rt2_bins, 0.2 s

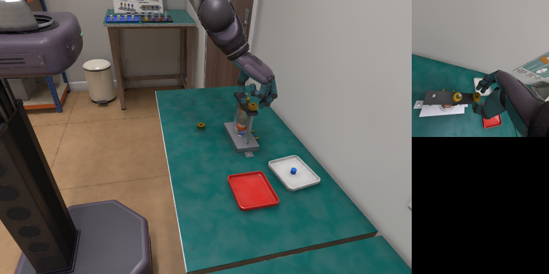R 586 -116 164, 0 1 -100, 90 -44 0, 32, tips 15 24 124, 24 70 125, 7 70 125, -10 41 66, -22 39 59. Base. Camera 306 -677 485, 21 78 -59, 97 -23 5

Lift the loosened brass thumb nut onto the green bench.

0 128 128 128 128 127 128 170 128 128 128 128 128 128 128 128 128 128 128 128 128 128 128 128 128 128
